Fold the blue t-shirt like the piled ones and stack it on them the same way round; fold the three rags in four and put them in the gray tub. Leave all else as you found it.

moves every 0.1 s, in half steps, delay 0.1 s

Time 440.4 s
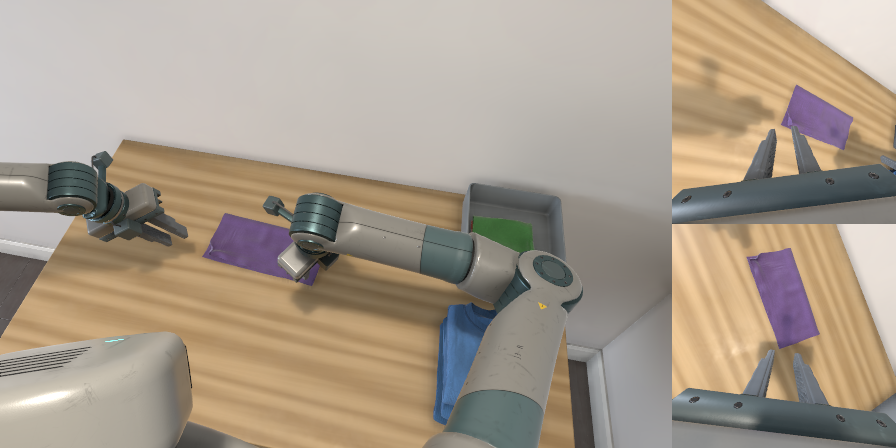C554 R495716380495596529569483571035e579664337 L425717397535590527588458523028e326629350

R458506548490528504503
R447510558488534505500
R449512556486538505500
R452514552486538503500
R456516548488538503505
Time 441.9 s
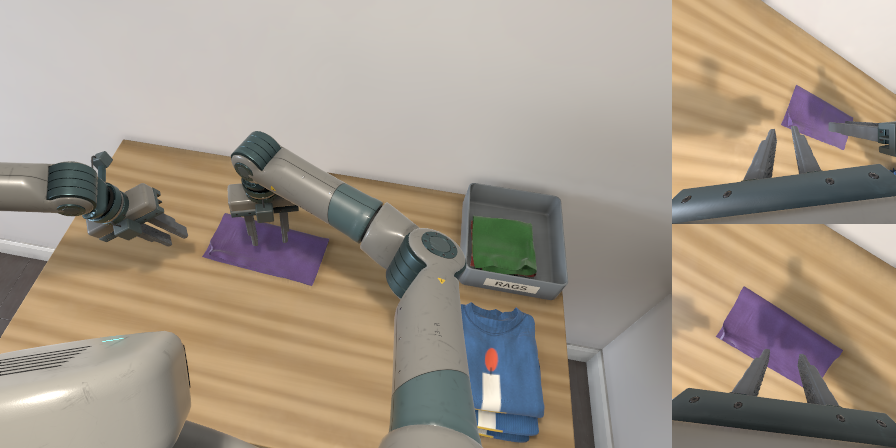C554 R471729403500600503599500513052e540669350 L425717397535590527588458523028e326629350

R488542509496520500500
R492538506496516500500
R498532502498510500500
R500526500
R502522498
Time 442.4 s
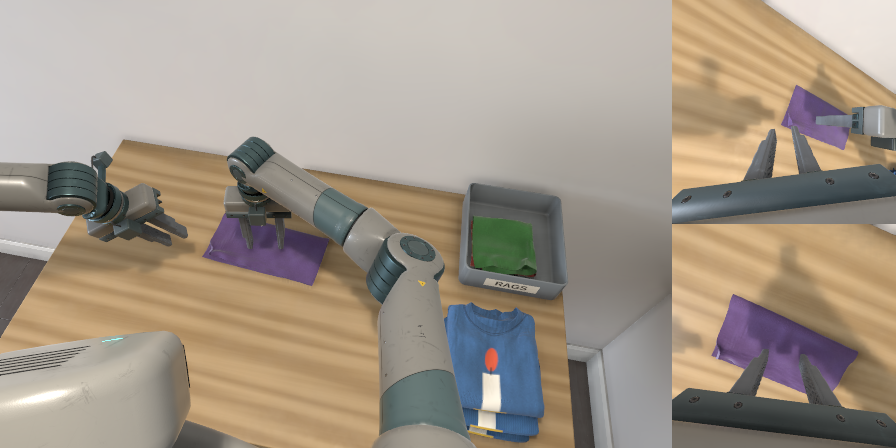C554 R468738406500600499600500500056e533672350 L425717397535590527588458523028e326629350

R500518496
R500512496
R500508496
hold
R502504498500500500490
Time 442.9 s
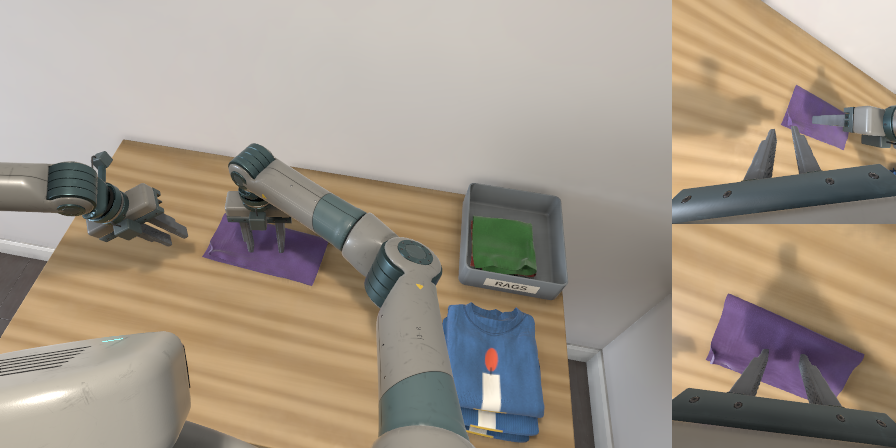C554 R468741406500600500600500499056e532674349 L426717397535590527588458523028e326629350

R502504498500500500490
hold
hold
R500504496500500500493
hold
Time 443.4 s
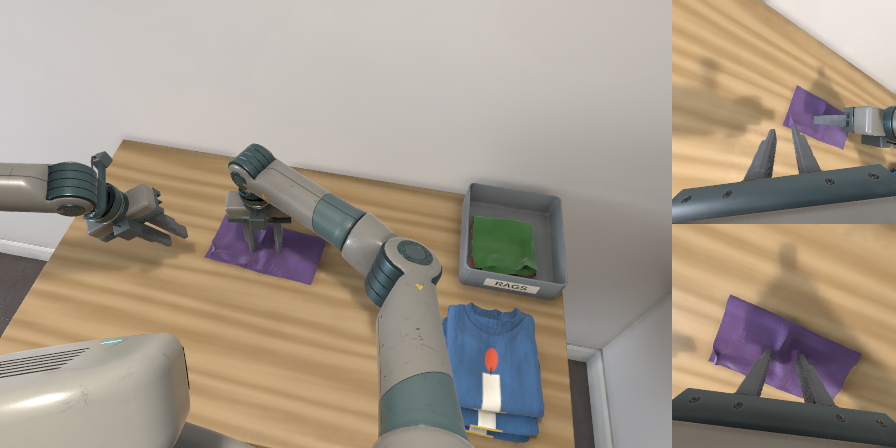C554 R468741406500600500600500499046e532674349 L425717397535590527588458523028e326629350

hold
R502504496
R502504496500500500492
hold
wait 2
R502504496500500500491
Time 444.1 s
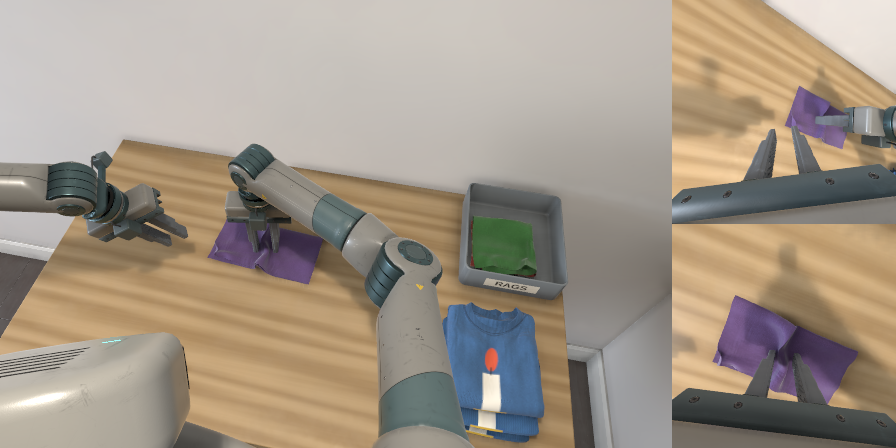C554 R468741406500600500600500499032e532674349 L425717397535590527588458523028e326629350

hold
hold
hold
R502504496500500500492
hold
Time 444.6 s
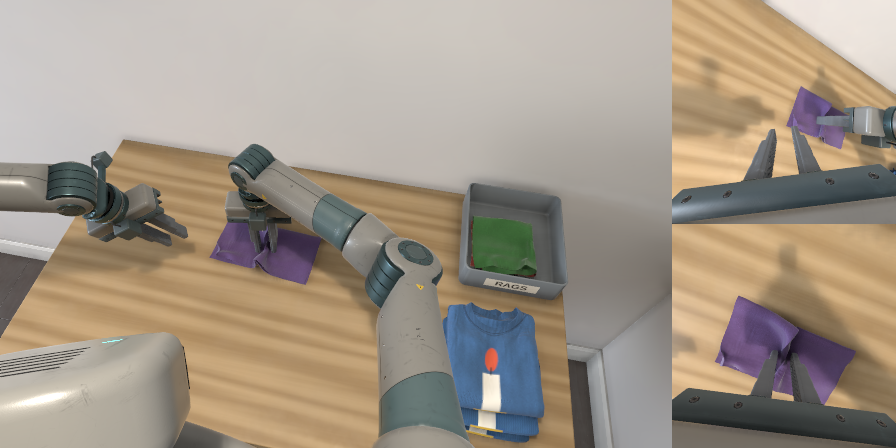C554 R468741406500600500600500499016e533674349 L425717397535590527588458523028e326629350

hold
hold
R502504498498500500493
hold
hold
hold
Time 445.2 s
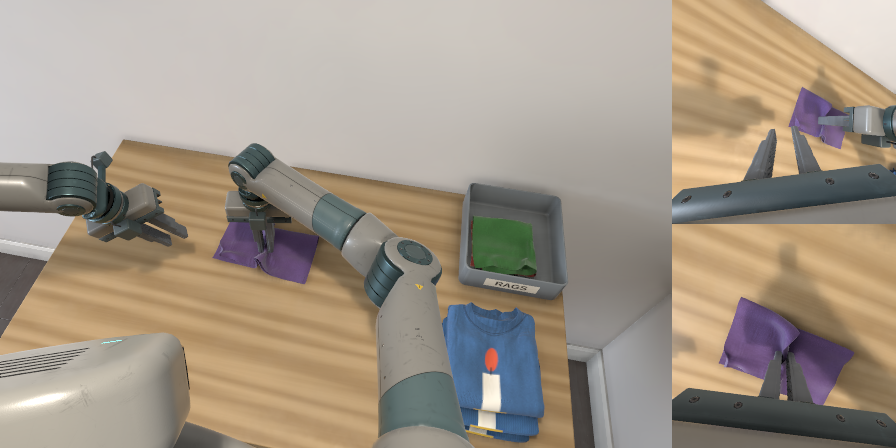C554 R468741406500600500600500499010e532674349 L425717397535590527588458523028e326629350

hold
R502504496500500500495
R502504496500500500495
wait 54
R502492496
R502480496
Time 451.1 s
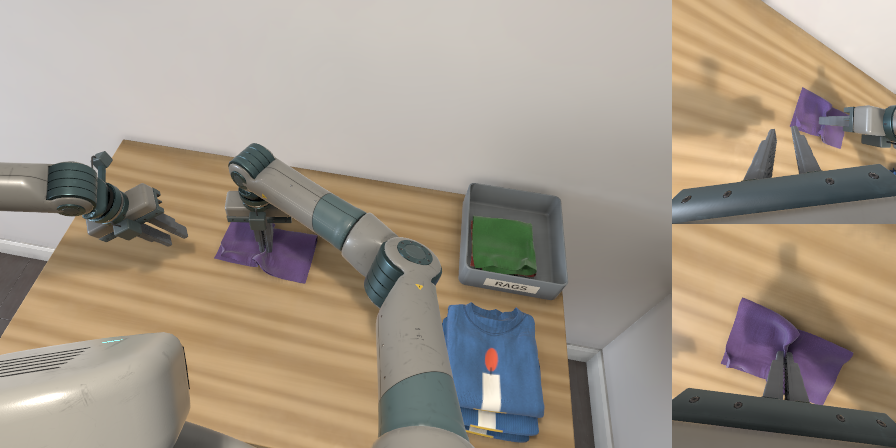C554 R468741406500600500600500499004e532674349 L425717397535590527588458523028e326629350

R502466498
R500456498
R502448498
R502442498
R502432498
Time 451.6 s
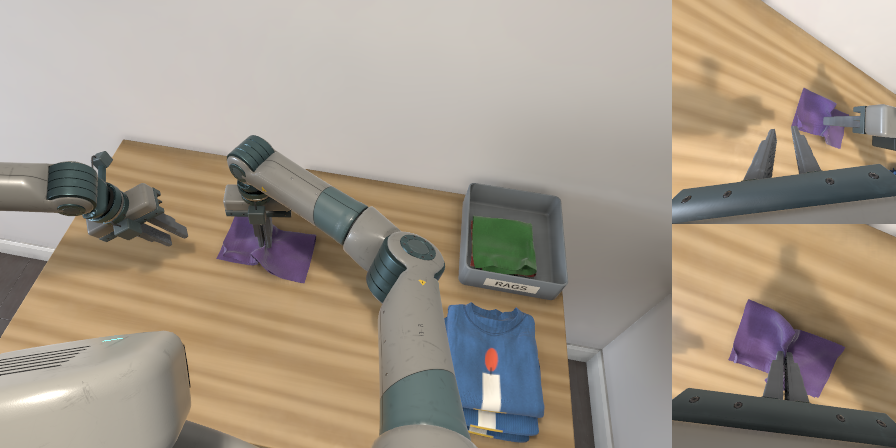C554 R468735406500600500600500499004e533671351 L426717397535590527588458523028e326629350

R502426496
R504422498
R504422496
R506422498
R506426498
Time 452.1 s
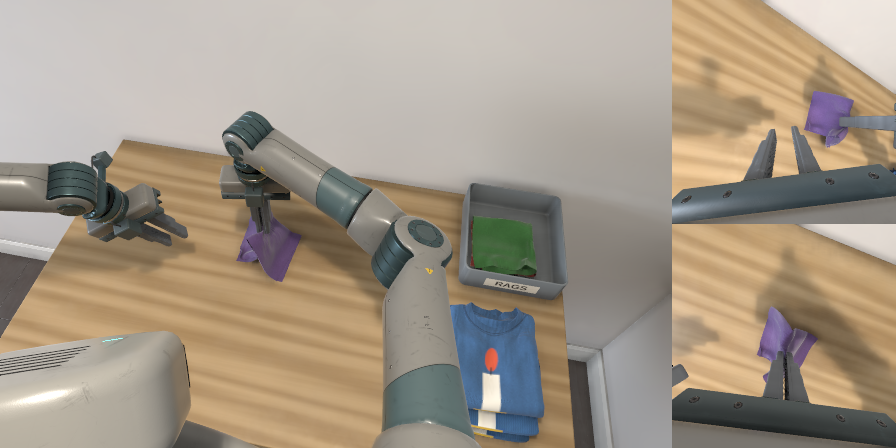C554 R469721406500600500600500499004e535663353 L425717397535590527588458523028e326629350

R506436498e508450510
R506446498e506452510
R514456499e512460507
R522464497502502500500e522466503
R538470498502504500500e538462500
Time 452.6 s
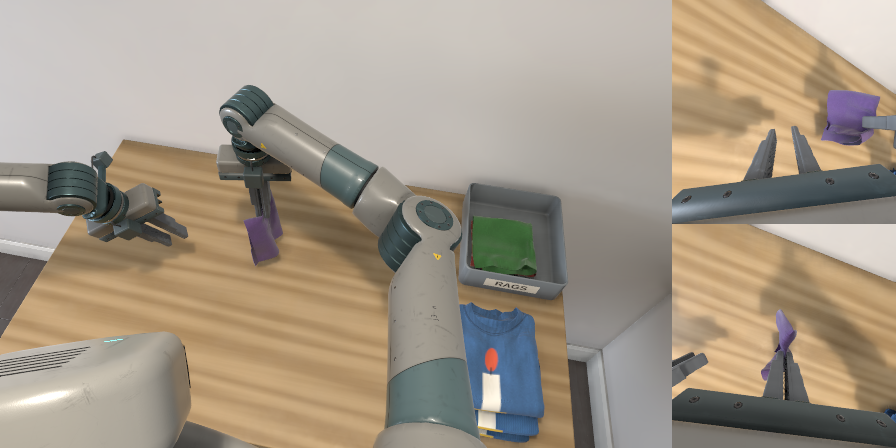C554 R470708406500600500600500499004e537654355 L425717397535590527588458523028e326629350

R552472496502504500500
R568474497502504500500
R576476495502504500500
R582480496502504500500
R586484496
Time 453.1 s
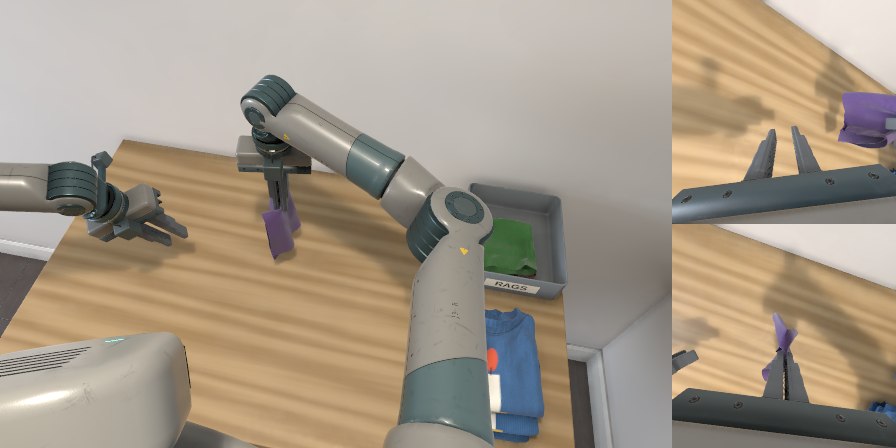C554 R480702406500600502600500497004e548648354 L426717397535590527588458523028e326629350

R588488498502504500500
R586490498
R584494500502504498500
R580496500502504498500
R578498502502504498500
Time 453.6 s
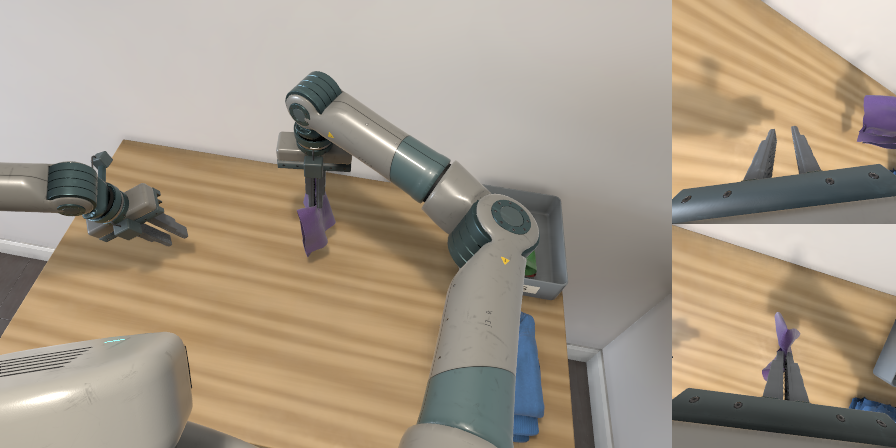C554 R498700407500600503600500494004e562647350 L426717397535590527588458523028e326629350

R578498502504504500500
R580498502504504500500
R580498502504506500500
R580500504
R580500504502506498500
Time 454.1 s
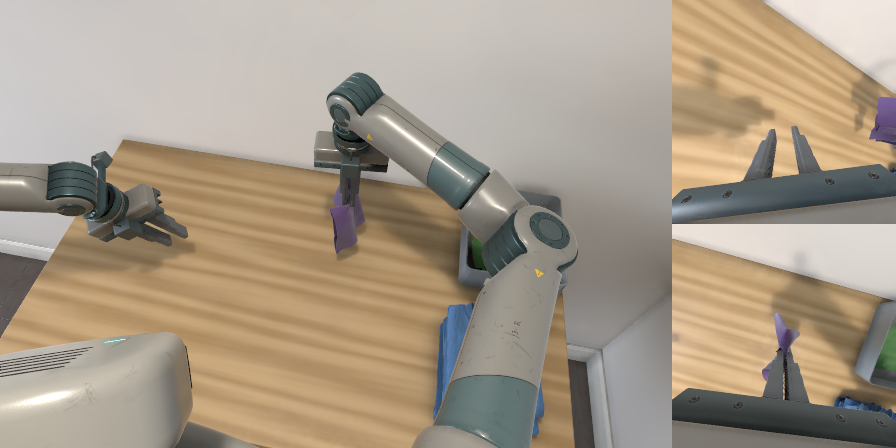C554 R514700408501600505600500491004e573647345 L426717397535590527588458523028e326629350

R582500506
R584500506502504500500
R586500506504504500500
R588502506504506500500
R586502506
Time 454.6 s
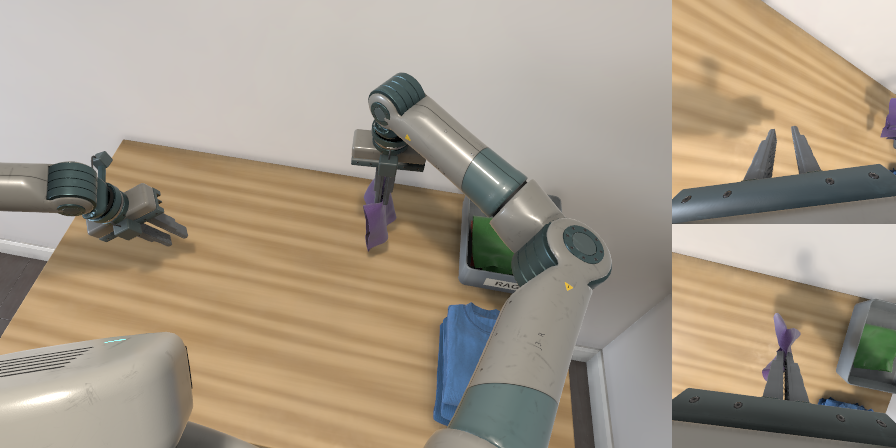C554 R531701410501600507599500488004e583647339 L425717397535590527588458523028e326629350

R586502508504506500500
R588504508
R590504508504506498500
R592506508
R588506510504504498500
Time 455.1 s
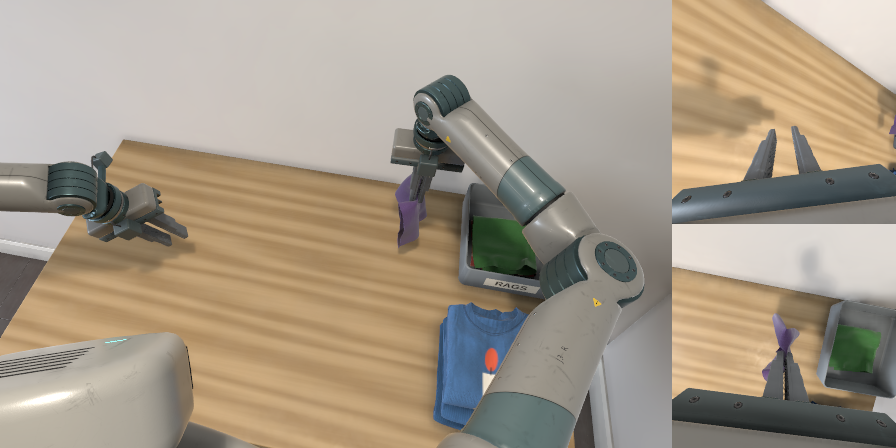C554 R549702412501600509599500484004e591647333 L426717397535590527588458523028e326629350

R564504507
R534502502502502500500
hold
hold
hold
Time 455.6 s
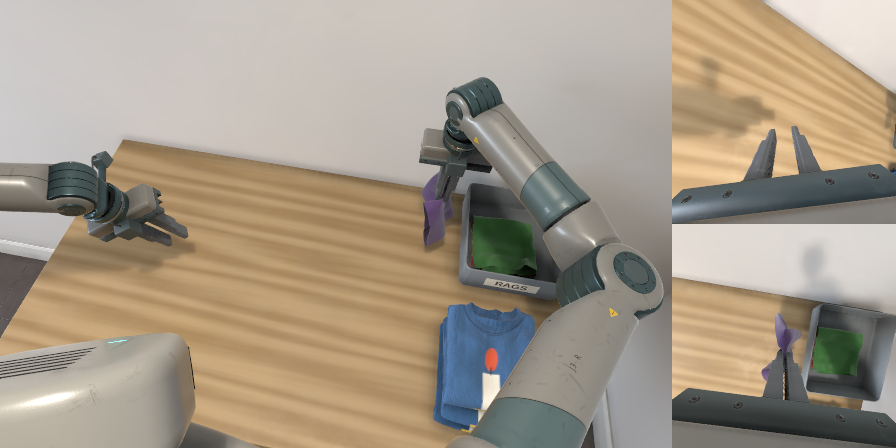C554 R561703414502599510598500482004e595647330 L426717397535590527588458523028e326629350

hold
hold
hold
hold
hold
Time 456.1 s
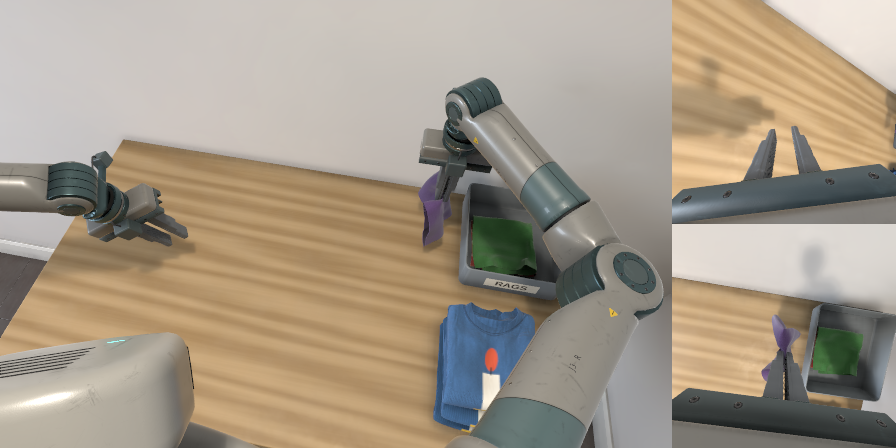C554 R561703414502599510598500482004e595647330 L426717397535590527588458523028e326629350

hold
hold
hold
hold
hold
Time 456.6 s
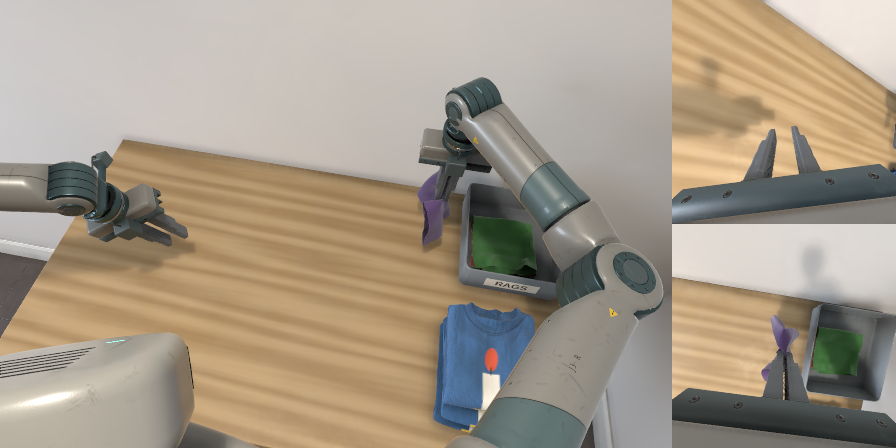C554 R561703414502599510598500482004e595647330 L426717397535590527588458523028e326629350

hold
hold
hold
hold
hold
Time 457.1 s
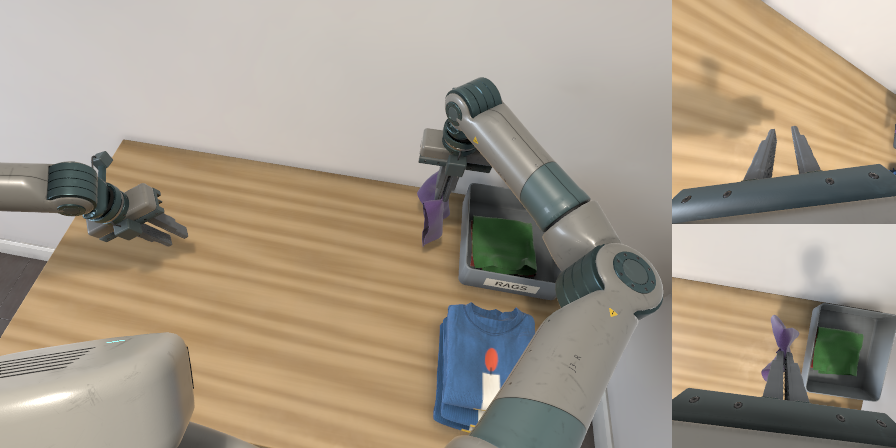C554 R561703414502599510598500482004e595647330 L426717397535590527588458523028e326629350

hold
hold
hold
hold
hold
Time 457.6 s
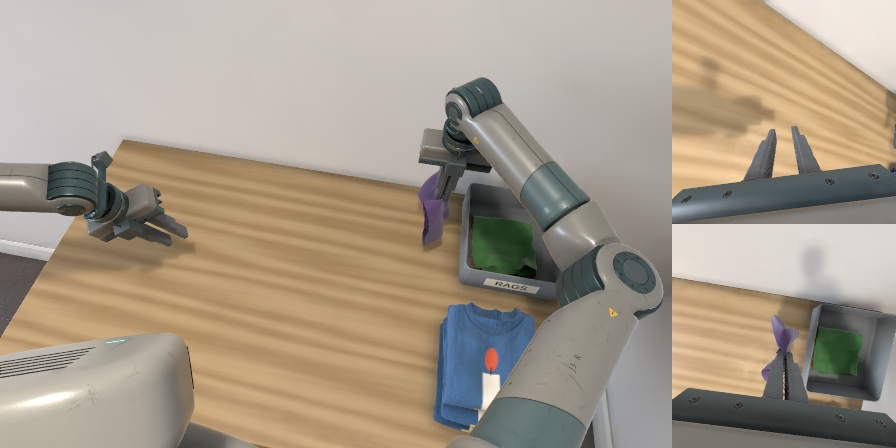C554 R561703414502599510598500482004e595647330 L426717397535590527588458523028e326629350

hold
hold
R520504495500494502500
R538508494500490502500
R552514490500486502500
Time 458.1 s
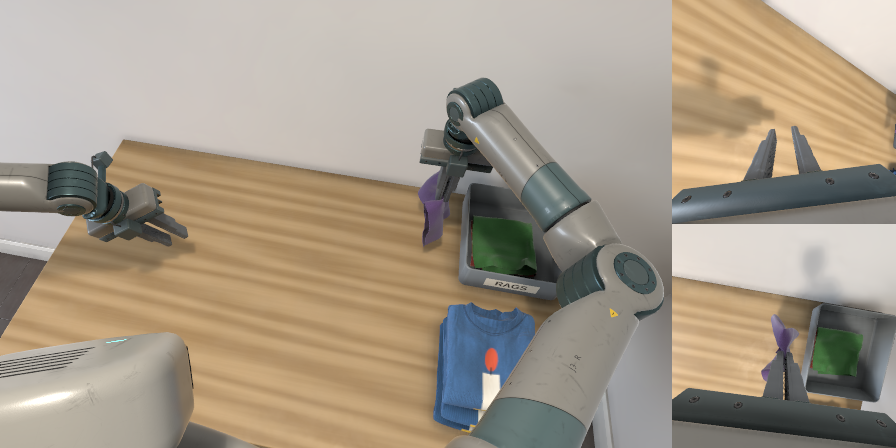C554 R562703414502599510599500484004e595647330 L425717397535590527588458523028e326629350

R554516490502484502500
R550518490502484502500
R544520490502484502500
R536522492502486504500
R530524491502488504500
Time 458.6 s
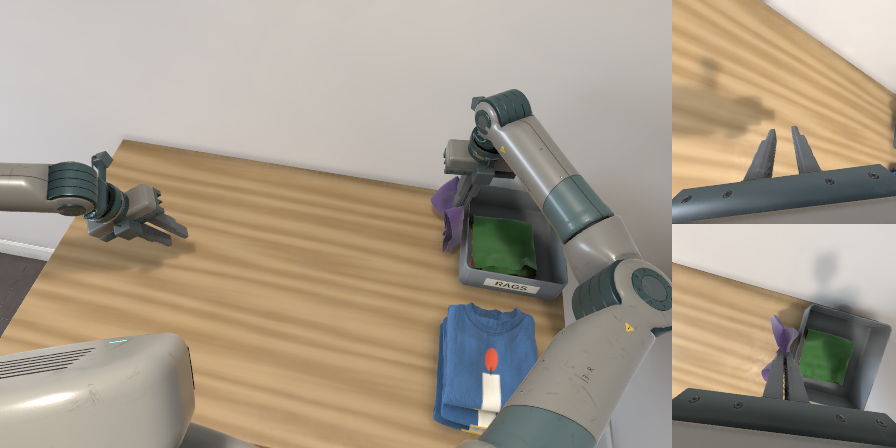C554 R572707413499599511600502495004e600648325 L426717397535590527588458523028e326629350

R526524493502490506500
R524524493502490506500
R524524493502490506500
R524526491504490506500
R530524491504492510500
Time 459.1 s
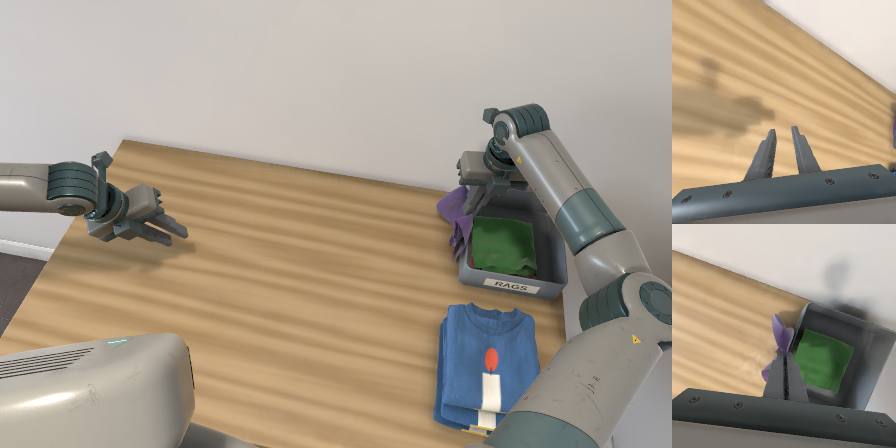C554 R578713412494599511600506503004e602651322 L426717397535590527588458523028e326629350

R537524490503496512500
R542522490503498516500
R547524488503500516500
R549522488505500516500
R549520486505500514500
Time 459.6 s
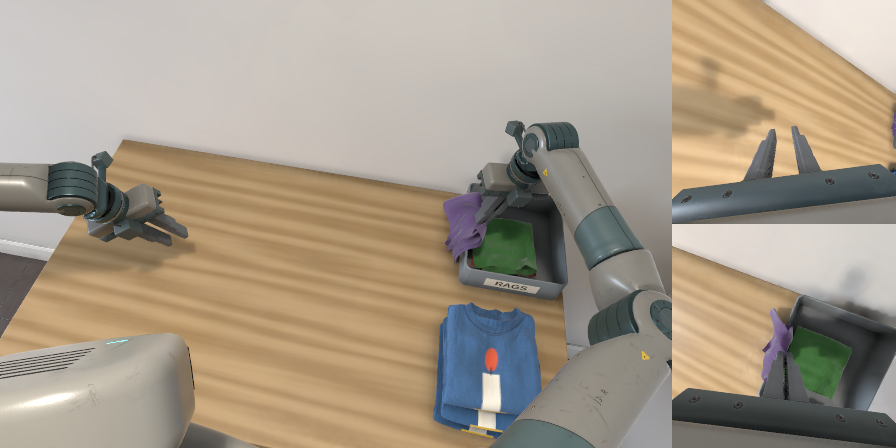C554 R586718411484598513599516505004e606655317 L426717397535590527588458523028e326629350

R547522486503498514500
R545520488503498514500
R545522488503500514500
R543520488503500514500
R542518490503500512500
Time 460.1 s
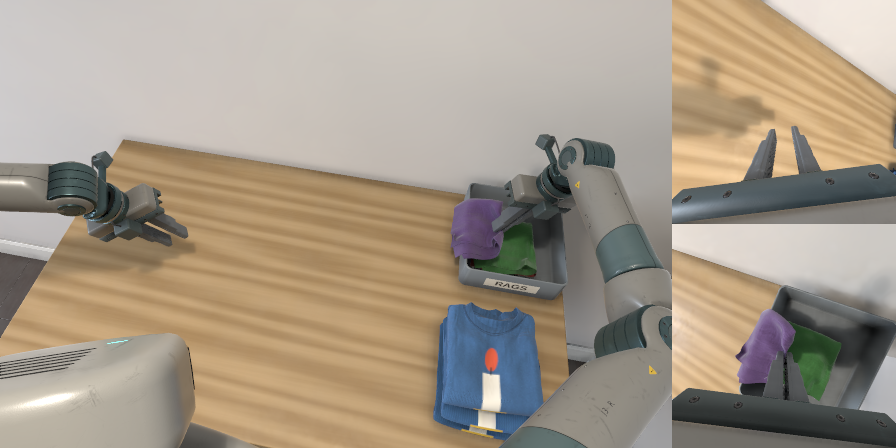C554 R596723408473595515596526507004e608658313 L426717397535590527588458523028e326629350

R541516490503500512500
R539514490503500512500
R537512490504500510500
R537510490502500510500
R535510490502498508500
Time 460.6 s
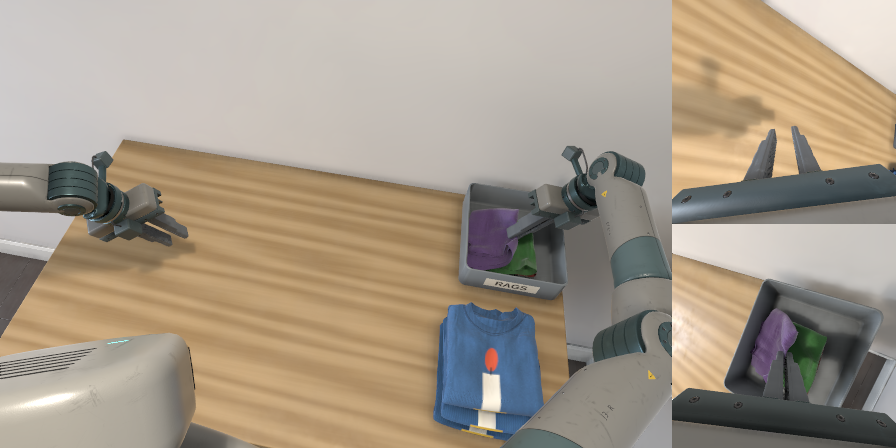C554 R604726407465592517594535507004e608660312 L426717397535590527588458523028e326629350

R532508491502498508500
R530508493502500508500
R528508493502500506500
R524512493502500506500
R520514491
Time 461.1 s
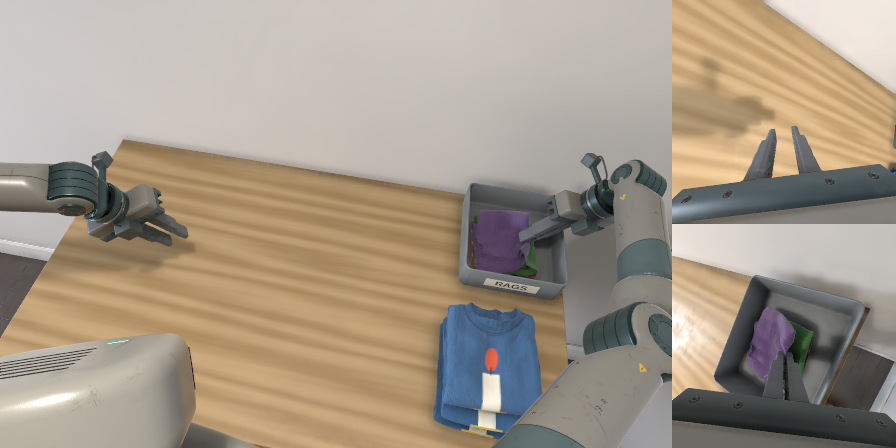C554 R611729406459589518591540508004e605660315 L426717397535590527588458523028e326629350

R516514493
R510510494
R504504496500500500500
hold
hold
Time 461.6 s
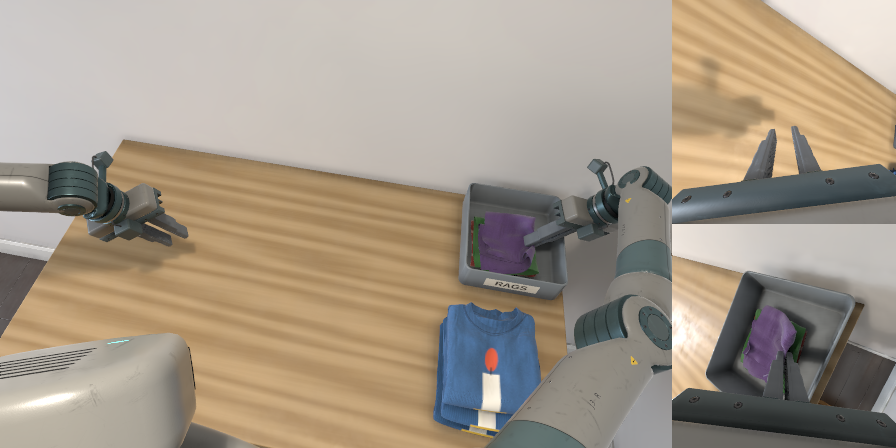C554 R614731405458589518591541509004e603660318 L426717397535590527588458523028e326629350

hold
hold
hold
R498496496
R496496494
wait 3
R498498498
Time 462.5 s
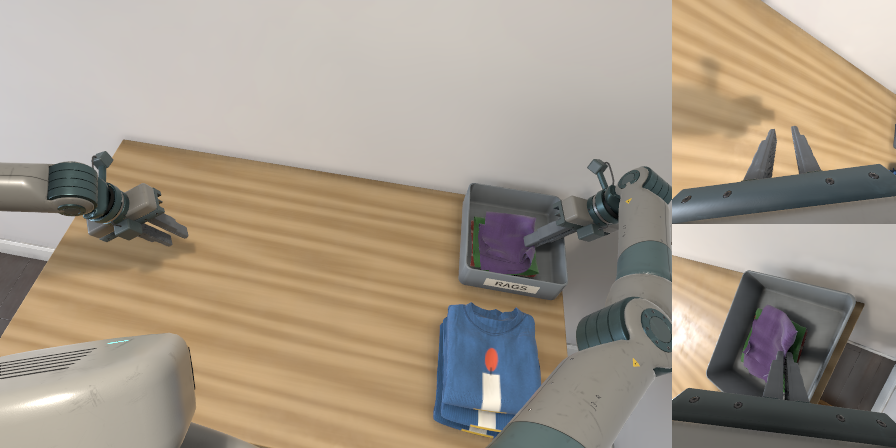C554 R614731405458589518591541508004e604660317 L426717397535590527588458523028e326629350

hold
R498496498
R494490498502502498500
R490484498502502496500
R486478497502504492500
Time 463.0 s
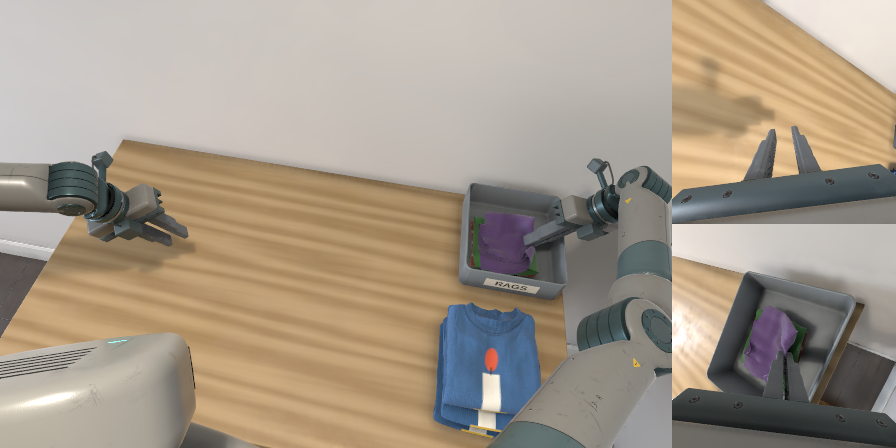C554 R613731405458589518591541508004e604660317 L426717397535590527588458523028e326629350

R482474497502504492500
R476472499504506492500
R472470501506506492500
R468466503506508492500
R466464502506508492500
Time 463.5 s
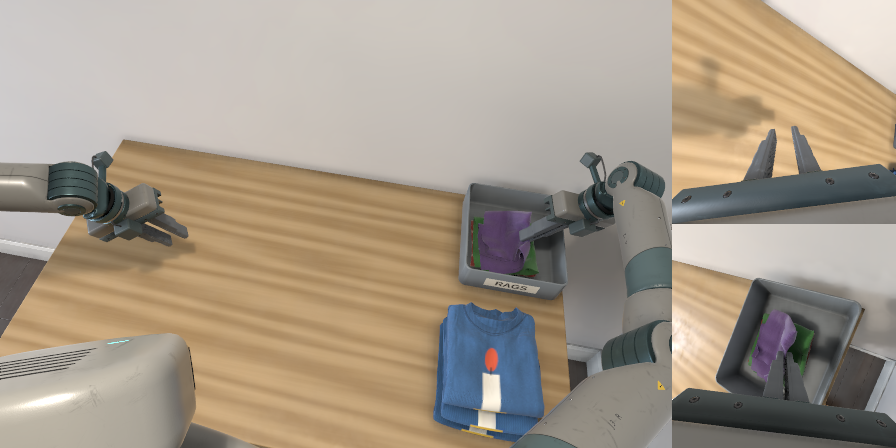C554 R609726406465591522594535506004e610660309 L426717397535590527588458523028e326629350

R464462502506508492500
R464462502506508492500
R464460502508508494500
R464460502508508494500
R464458500508508494500
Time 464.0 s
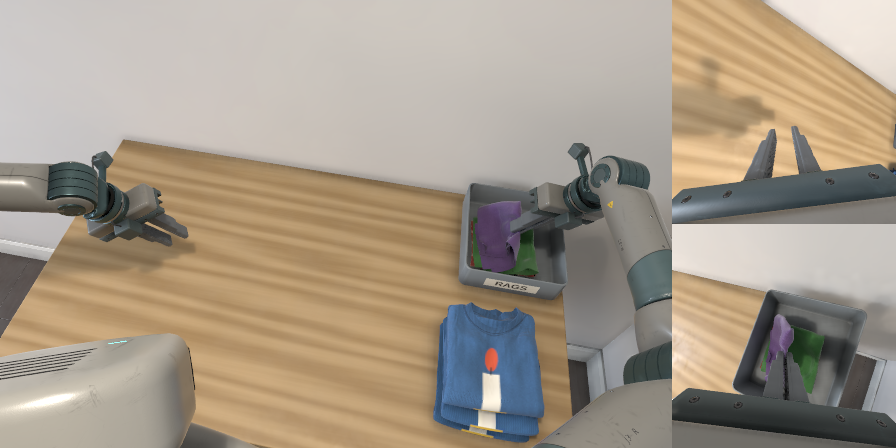C554 R602718406472592529596529502004e615658302 L426717397535590527588458523028e326629350

R466458500508508492500
R470458501508508492500
R474458501508508492500
R480456499506506494500
R484456499506504496500
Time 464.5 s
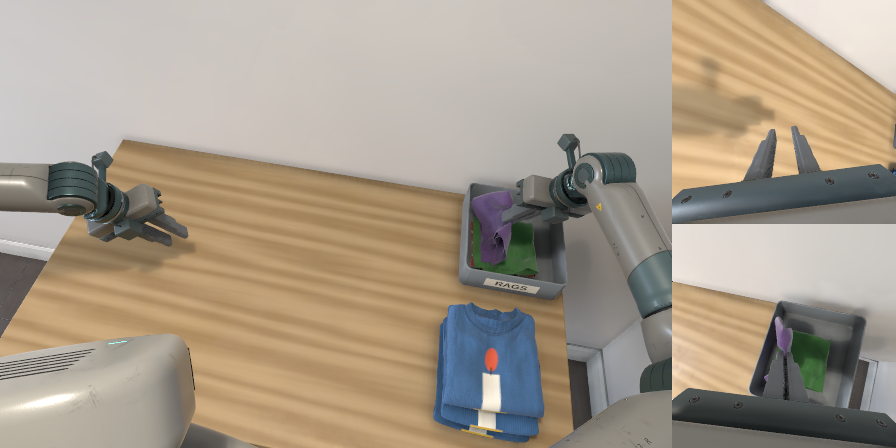C554 R596710407479591536597524497004e618656298 L426717397535590527588458523028e326629350

R488456497
R488458497504502498500
R490456498504502498500
R492456498504502496500
R494456498504502496500
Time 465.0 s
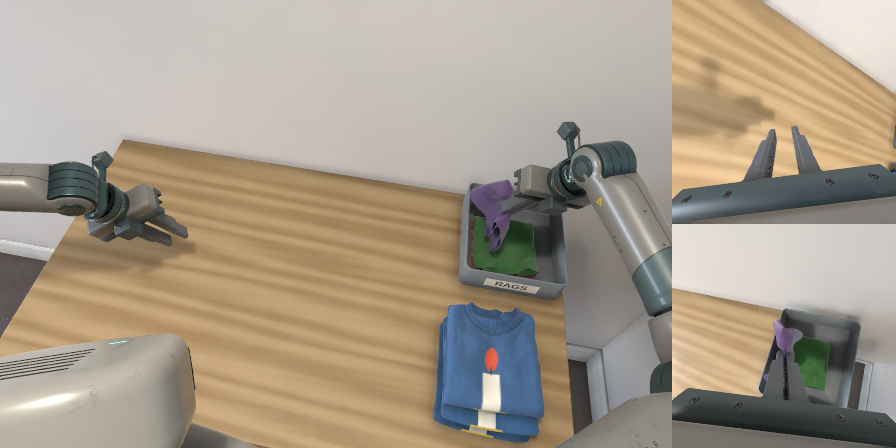C554 R593701407481590539597522496004e619653297 L426717397535590527588458523028e326629350

R494460498502502496500
R498470498502502498500
hold
hold
hold
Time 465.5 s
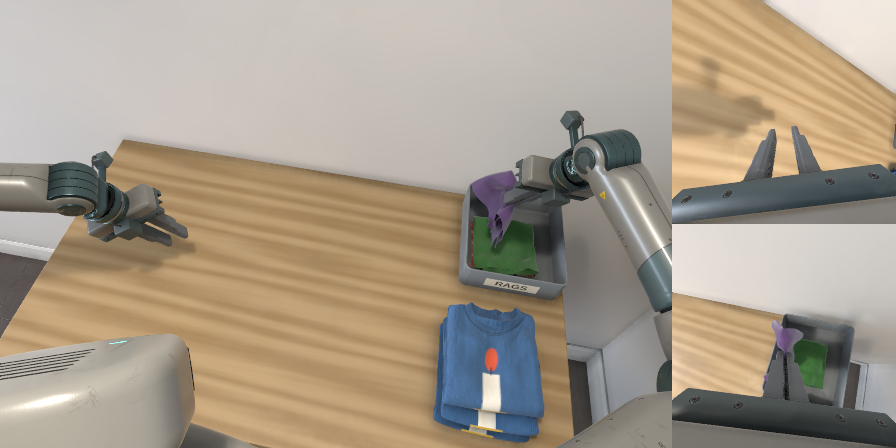C554 R593695407483590541598520495004e619650297 L426717397535590527588458523028e326629350

hold
hold
hold
R498498500
hold
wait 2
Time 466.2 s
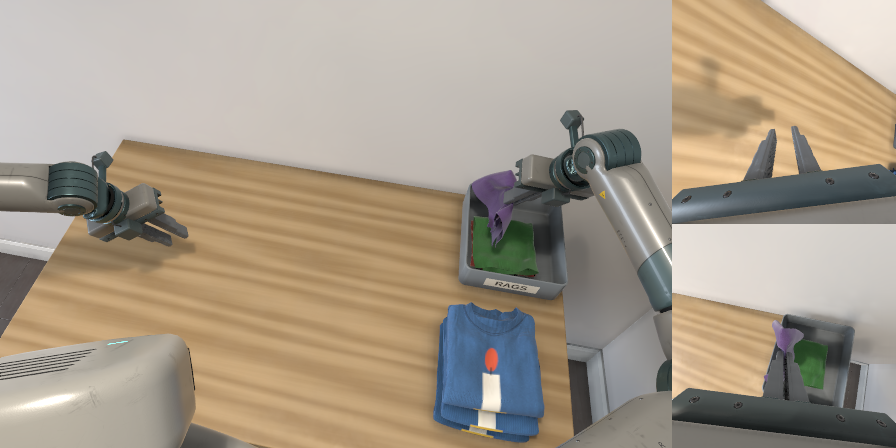C554 R592695407483590541598521495004e619650297 L426717397535590527588458523028e326629350

R500498498
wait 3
R498512498492498500500
R496526498486494497500
R494536498480492497500
R496540498478490497500
R498542496476490499500
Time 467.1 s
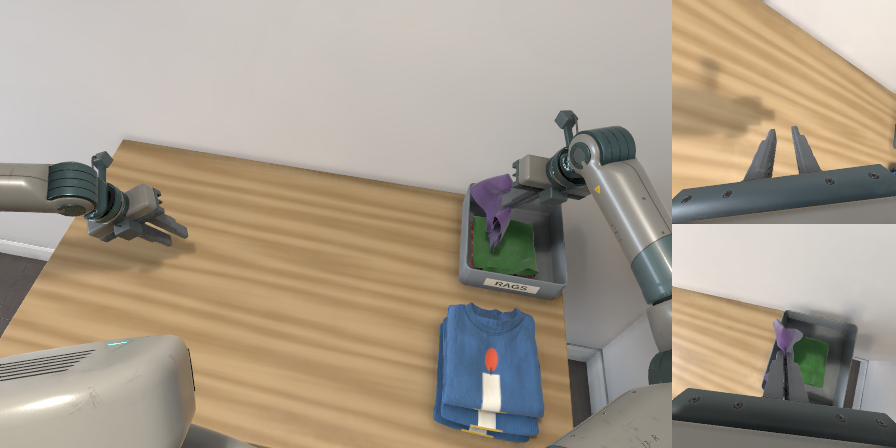C554 R592699407483592535598519497004e617651301 L426717397535590527588458523028e326629350

R500540496478490499500
R506540496482492501500
R512540495490492506500
R520542493494492510500
R526542491495492512500
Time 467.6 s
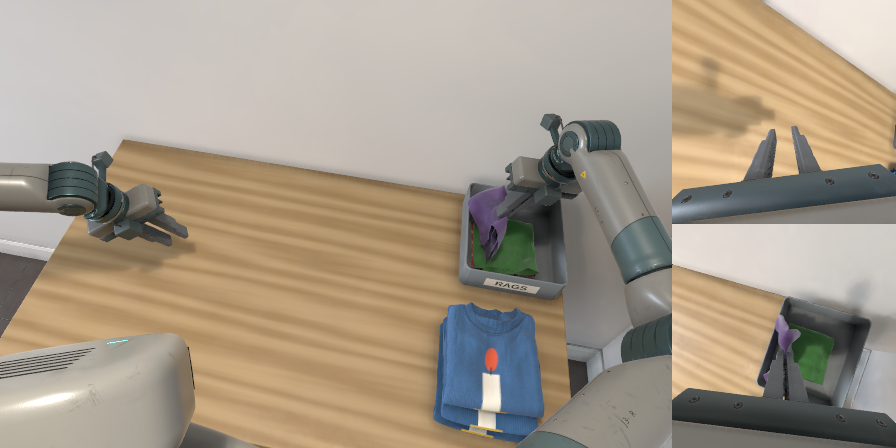C554 R593708407481596520598519500004e612652309 L426717397535590527588458523028e326629350

R530540491497494512500
R530538491499496512500
R530534491502496510500
R530532491502496510500
R530530491502494510500
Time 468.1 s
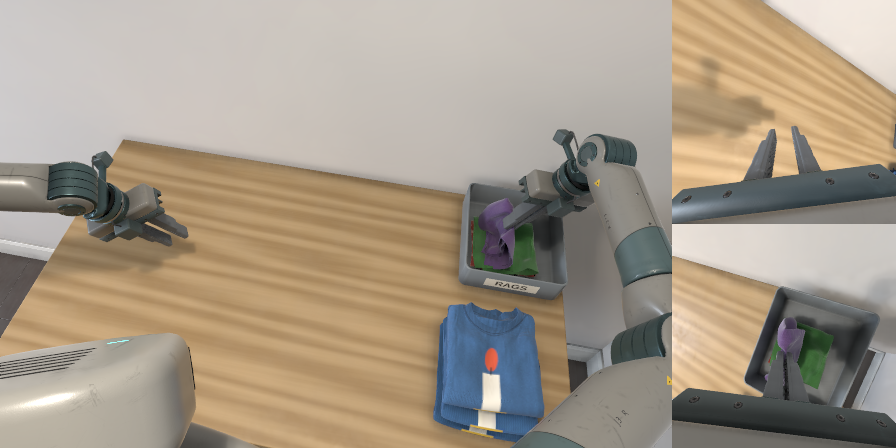C554 R599716406472594517596528504004e611656309 L426717397535590527588458523028e326629350

R530530491504496510500
R528528491504496510500
R528528491504498508500
R526526491502500508500
R526524493502500508500
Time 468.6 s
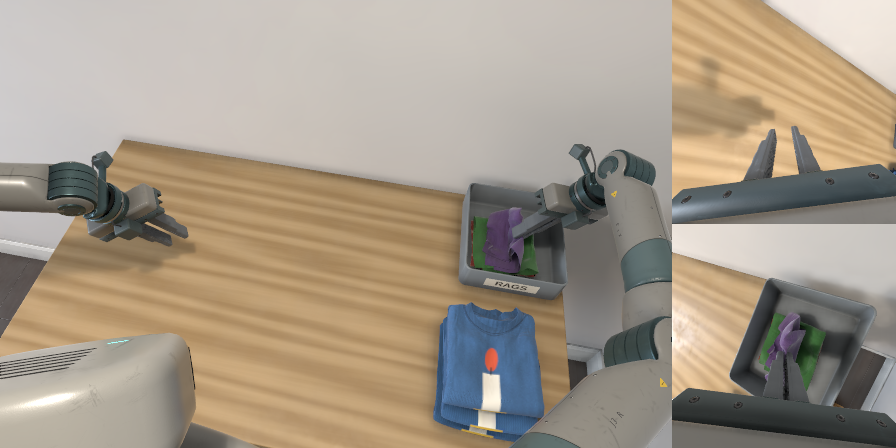C554 R605723404464592517593535508004e610659310 L426717397535590527588458523028e326629350

R524522493502500508500
R524522493502500506500
R522520493502500504500
R520518493502500504500
R518516493
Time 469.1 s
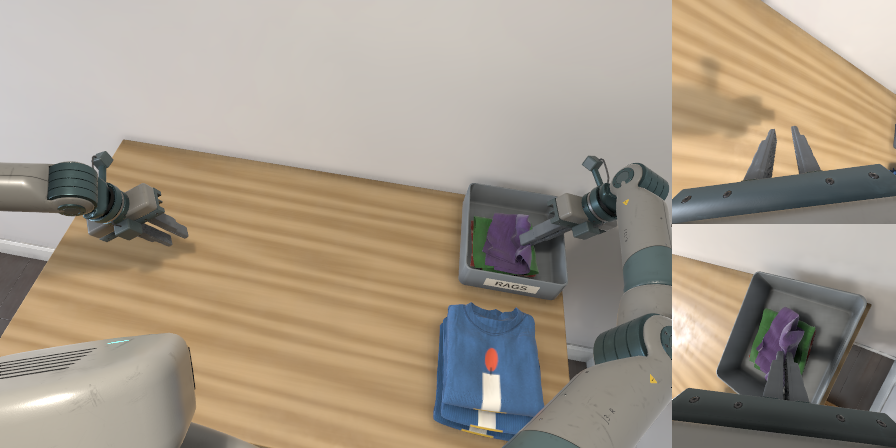C554 R610728404459590518591540508004e608661312 L426717397535590527588458523028e326629350

R516516493500500504500
R510510494500500502500
hold
hold
hold
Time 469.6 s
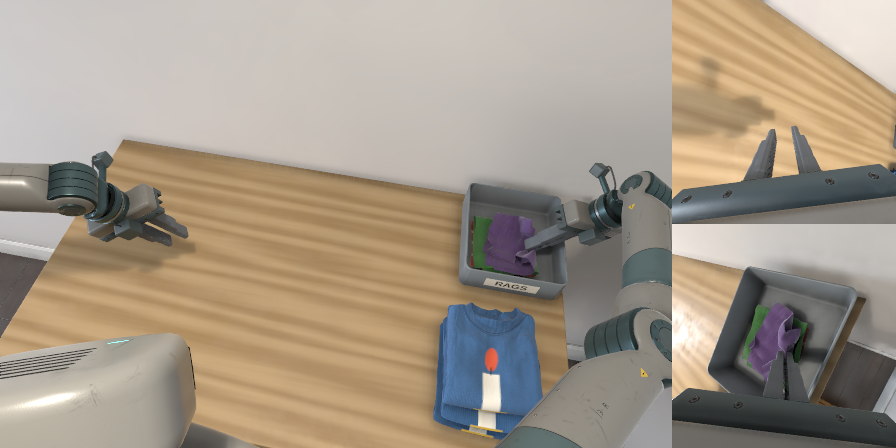C554 R614731403457589518590542508004e606661314 L426717397535590527588458523028e326629350

R500498496500500496500
R502500496498500492506
R502498496498500490500
R500496498498500490510
R498492498498500492500
R498486498498500490500
